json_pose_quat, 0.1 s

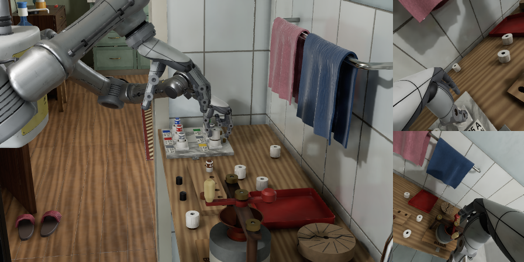R 537 -289 1168, 0 0 -100, 100 0 0, 104, tips 9 -10 133, 25 112 135, 7 113 135, -11 113 131. L 635 355 858, 0 0 -100, -100 3 0, 26, tips 14 -21 134, 16 -79 135, 7 -47 80, -11 -44 71. Base. Camera 625 -1321 1492, -4 94 -35, 100 4 0
{"right": {"position": [0.537, -0.289, 1.168], "rotation": [0.001, -0.707, -0.707, 0.001], "gripper": 0.104, "thumb": [0.009, -0.010, 0.133], "index": [0.025, 0.112, 0.135], "middle": [0.007, 0.113, 0.135], "ring": [-0.011, 0.113, 0.131]}, "left": {"position": [0.635, 0.355, 0.858], "rotation": [0.001, -0.698, 0.716, 0.000], "gripper": 0.026, "thumb": [0.014, -0.021, 0.134], "index": [0.016, -0.079, 0.135], "middle": [0.007, -0.047, 0.080], "ring": [-0.011, -0.044, 0.071]}, "base": [0.000, 0.000, 0.000]}

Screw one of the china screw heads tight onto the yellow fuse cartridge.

{"right": {"position": [0.536, -0.289, 1.168]}, "left": {"position": [0.636, 0.359, 0.858], "rotation": [0.000, -0.698, 0.716, 0.001], "gripper": 0.023, "thumb": [0.015, -0.024, 0.134], "index": [0.016, -0.077, 0.135]}}
